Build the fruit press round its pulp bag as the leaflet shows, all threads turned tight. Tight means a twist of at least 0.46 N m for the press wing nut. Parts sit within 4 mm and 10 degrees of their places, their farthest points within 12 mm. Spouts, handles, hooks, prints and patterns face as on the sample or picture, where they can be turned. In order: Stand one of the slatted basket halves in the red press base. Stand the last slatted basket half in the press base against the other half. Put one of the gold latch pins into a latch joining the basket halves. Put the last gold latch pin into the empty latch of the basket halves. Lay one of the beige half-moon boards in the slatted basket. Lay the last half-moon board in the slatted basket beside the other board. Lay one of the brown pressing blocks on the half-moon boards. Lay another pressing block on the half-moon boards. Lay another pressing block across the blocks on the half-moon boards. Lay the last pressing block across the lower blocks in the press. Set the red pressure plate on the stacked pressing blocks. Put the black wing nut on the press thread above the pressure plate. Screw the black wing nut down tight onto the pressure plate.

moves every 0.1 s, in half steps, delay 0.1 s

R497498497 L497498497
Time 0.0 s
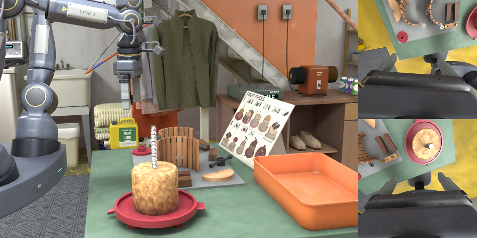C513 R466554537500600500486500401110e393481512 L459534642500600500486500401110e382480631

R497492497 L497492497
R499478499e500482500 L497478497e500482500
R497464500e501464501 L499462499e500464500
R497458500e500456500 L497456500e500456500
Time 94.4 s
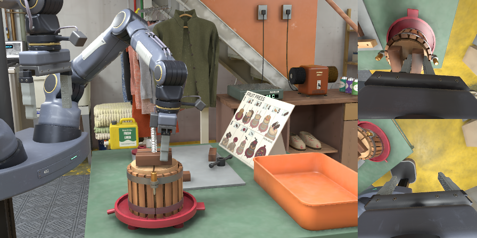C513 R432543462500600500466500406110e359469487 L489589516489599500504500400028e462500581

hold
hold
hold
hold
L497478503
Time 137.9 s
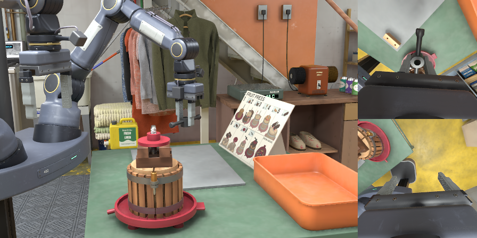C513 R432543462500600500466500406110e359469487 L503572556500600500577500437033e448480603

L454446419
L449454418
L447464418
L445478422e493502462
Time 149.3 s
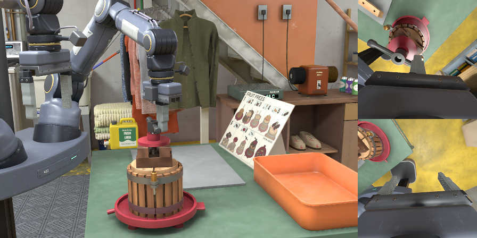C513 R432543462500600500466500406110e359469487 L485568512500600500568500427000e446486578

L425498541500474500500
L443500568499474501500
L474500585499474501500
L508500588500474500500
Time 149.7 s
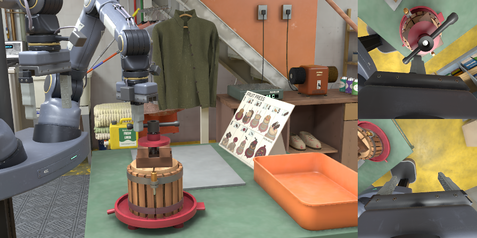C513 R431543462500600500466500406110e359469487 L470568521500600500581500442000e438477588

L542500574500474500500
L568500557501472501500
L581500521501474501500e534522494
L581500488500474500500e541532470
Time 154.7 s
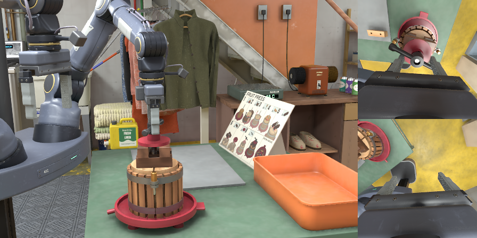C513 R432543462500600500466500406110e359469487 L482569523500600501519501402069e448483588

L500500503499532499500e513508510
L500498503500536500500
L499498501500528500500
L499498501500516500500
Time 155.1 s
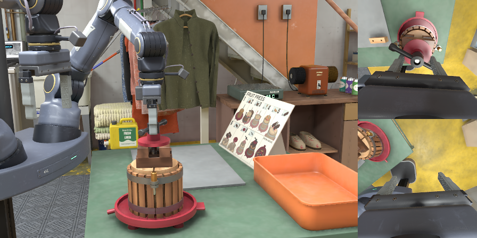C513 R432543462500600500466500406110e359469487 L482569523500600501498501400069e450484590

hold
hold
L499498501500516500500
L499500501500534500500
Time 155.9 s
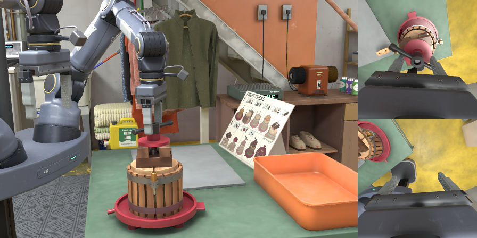C513 R432543462500600500466500406110e359469487 L482569523500600501468501405069e452485591

hold
L499500501500518500500
L499500501500534500500
L499500501499536501500
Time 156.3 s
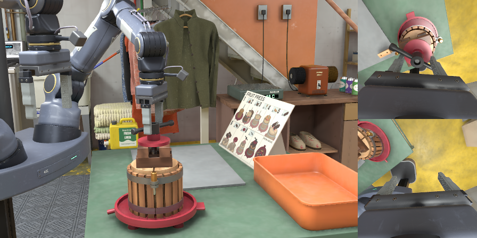C513 R431543462500600500466500406110e359469487 L482569523500600501459501409069e452486591

L499498501499530501500
L500498503500516500500
hold
hold
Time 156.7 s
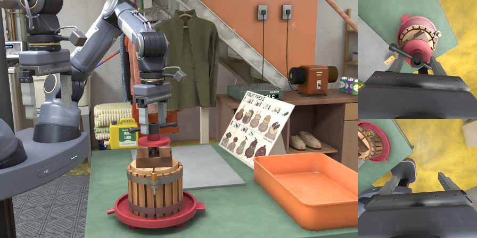C513 R432543462500600500466500406110e359469487 L482569523500600501444500417069e453486592

hold
L499500501499518499500
L499500501499534499500
L499500501500536500500
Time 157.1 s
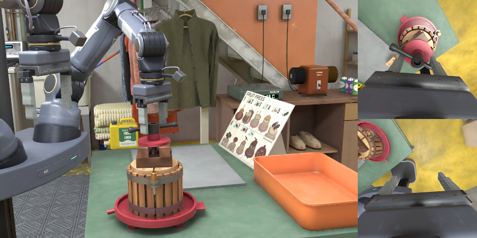C513 R431543462500600500466500406110e359469487 L482569523500600500434500425069e454487592

L499498501500530500500
L499498501500516500500
hold
hold
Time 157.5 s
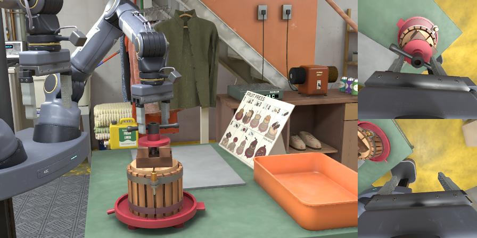C513 R432543462500600500466500406110e359469487 L482570524500600501425500434069e454487593

L499498501500518500500
L499498501500534500500
L499498501500536500500
L499500501500530500500
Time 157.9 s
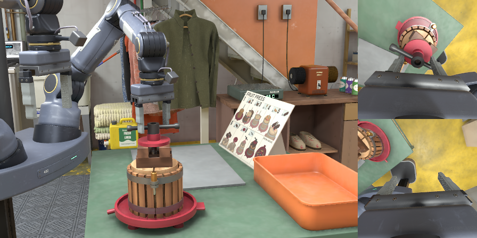C513 R432543462500600500466500406110e359469487 L482569524500600501414500450069e455488593

L499500501500516500500
hold
hold
L499500501500518500500
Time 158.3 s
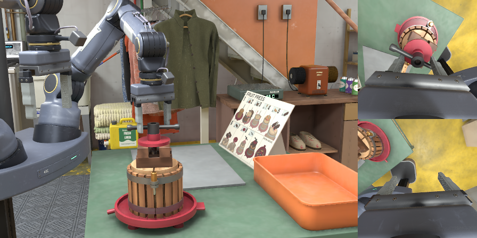C513 R432543462500600500466500406110e359469487 L482570524500600501410500456069e456488593

L499500501500534500500
L499500501497536500500
L499500501497530500500e513510507
L499500501500520500500
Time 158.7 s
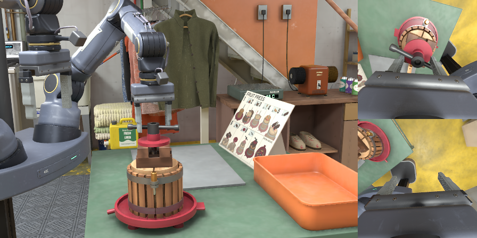C513 R431543462500600500466500406110e359469487 L482570523500600500403500476069e457489595

hold
hold
L499488501500498500500
L499476501500490500500
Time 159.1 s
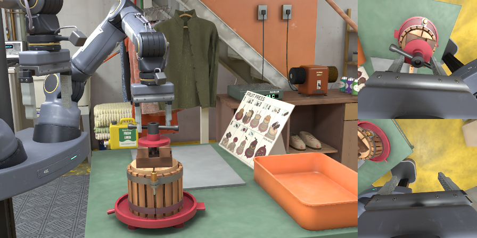C513 R432543462500600500466500406110e359469487 L482569523500600501403500476069e457489595

L499462501500490500500
L497454503500494500540
L493438507500496500500
L486426514500496500500
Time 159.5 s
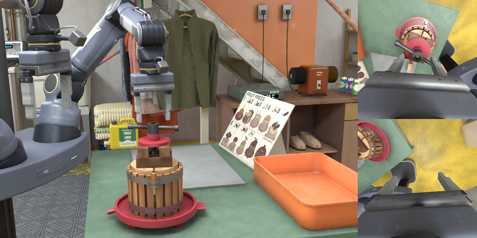C513 R432543462500600500466500406110e359469487 L482559524500600501405500470069e454486596

L467432532500494500500
L452450548500494500500
L445464558500494500500
L446474556500496500500
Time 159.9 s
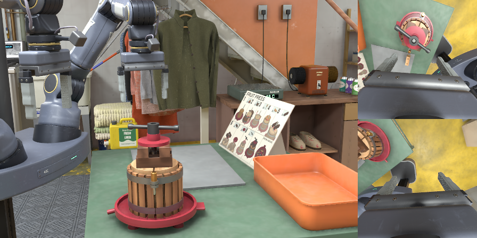C513 R431543462500600500466500406110e359469487 L473547533501600500406501466109e446479605

L456482544500496500500
L472490528
L486496514
L494498506
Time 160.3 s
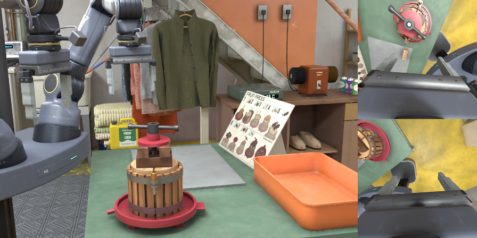C513 R431543462500600500466500406110e359469487 L467545539501600500407501464109e440475612

hold
hold
L499498501
hold
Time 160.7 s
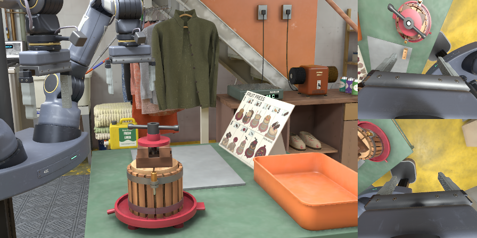C513 R432543462500600500466500406110e359469487 L466545539501600500407501464109e440475612

hold
hold
hold
hold
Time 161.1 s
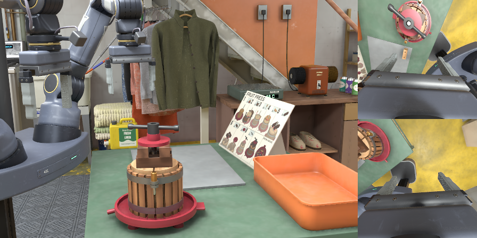C513 R432543462500600500466500406110e359469487 L466545539501600500407501465109e440475612

done
